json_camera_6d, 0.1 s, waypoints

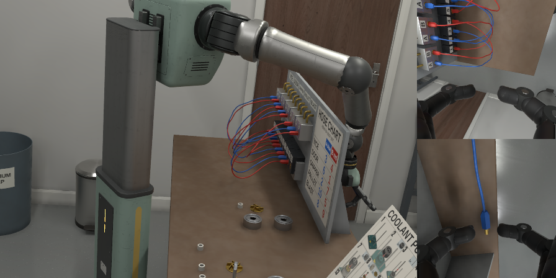R 436 224 1772, -4 94 33, 100 2 6, 25, tips 0 -23 128, 23 101 131, 0 20 131, -23 101 131. L 35 -352 2120, 21 91 36, -98 21 4, 26, tips 0 22 129, 23 -101 130, 0 -21 131, -23 -103 129. Base. Camera 818, 9 -94 -34
{"right": {"position": [0.436, 0.224, 1.772], "rotation": [-0.052, -0.336, 0.940, 0.998, 0.025, 0.064], "gripper": 0.025, "thumb": [0.000, -0.023, 0.128], "index": [0.023, 0.101, 0.131], "middle": [0.000, 0.020, 0.131], "ring": [-0.023, 0.101, 0.131]}, "left": {"position": [0.035, -0.352, 2.120], "rotation": [0.039, 0.360, -0.932, -0.976, 0.214, 0.042], "gripper": 0.026, "thumb": [0.000, 0.022, 0.129], "index": [0.023, -0.101, 0.130], "middle": [0.000, -0.021, 0.131], "ring": [-0.023, -0.103, 0.129]}, "base": [0.000, 0.000, 0.000]}

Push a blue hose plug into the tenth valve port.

{"right": {"position": [0.435, 0.225, 1.771], "rotation": [-0.057, -0.337, 0.940, 0.997, 0.023, 0.069], "gripper": 0.026, "thumb": [0.000, -0.022, 0.128], "index": [0.023, 0.103, 0.129], "middle": [0.000, 0.021, 0.131], "ring": [-0.023, 0.103, 0.129]}, "left": {"position": [0.035, -0.352, 2.120], "rotation": [0.038, 0.356, -0.934, -0.974, 0.222, 0.045], "gripper": 0.026, "thumb": [0.000, 0.022, 0.129], "index": [0.023, -0.103, 0.129], "middle": [0.000, -0.021, 0.131], "ring": [-0.023, -0.103, 0.129]}, "base": [0.000, 0.000, 0.000]}
